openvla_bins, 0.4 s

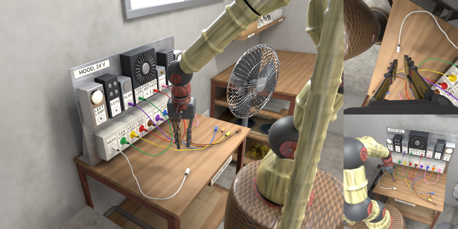R 44 100 956, 7 82 56, -98 -4 18, 19. Camera 679, -4 -88 -47

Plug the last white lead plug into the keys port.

139 154 143 129 150 140 37
